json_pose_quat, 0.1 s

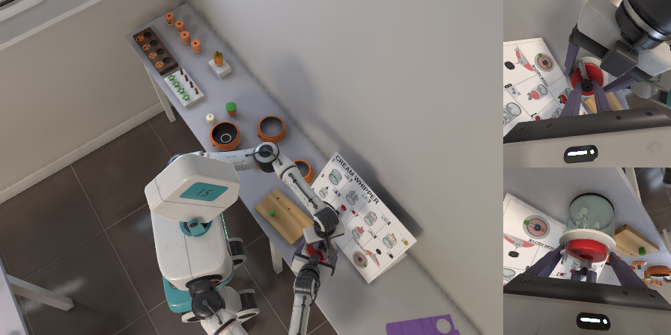R 455 -100 941, 42 59 -69, -82 57 0, 111. L 456 -103 992, -1 0 -100, -100 -4 1, 27. Base. Camera 227 -503 2479, 4 46 -89, 97 -24 -8
{"right": {"position": [0.455, -0.100, 0.941], "rotation": [0.350, -0.424, 0.815, 0.182], "gripper": 0.111}, "left": {"position": [0.456, -0.103, 0.992], "rotation": [0.002, 0.720, -0.694, -0.001], "gripper": 0.027}, "base": [0.000, 0.000, 0.000]}

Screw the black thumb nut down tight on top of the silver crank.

{"right": {"position": [0.453, -0.104, 0.925], "rotation": [0.332, -0.426, 0.823, 0.174]}, "left": {"position": [0.458, -0.103, 0.991], "rotation": [0.001, 0.725, -0.689, -0.002], "gripper": 0.024}}
